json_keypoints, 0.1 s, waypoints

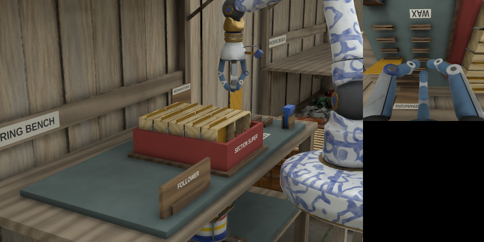R 478 -143 1038, 1 -1 -100, 52 86 -1, 18, tips 0 -17 147, 15 8 147, -15 9 147. Base. Camera -204 1318 1373, 50 -82 -27, -86 -51 -1
{"arm": {"points": [476.7, -141.3, 1158.1, 467.8, -159.3, 1038.3, 487.3, -126.8, 1038.0], "thumb": [0.0, -16.9, 146.9], "index": [14.5, 8.4, 146.9], "middle": [-14.9, 8.6, 147.1]}, "base": [0.0, 0.0, 0.000]}

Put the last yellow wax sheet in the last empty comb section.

{"arm": {"points": [498.0, -215.3, 1158.9, 492.9, -234.8, 1039.1, 513.0, -202.2, 1039.0], "thumb": [0.0, -17.0, 146.9], "index": [14.3, 7.7, 147.2], "middle": [-14.9, 8.7, 147.1]}, "base": [-0.3, -0.7, 0.000]}
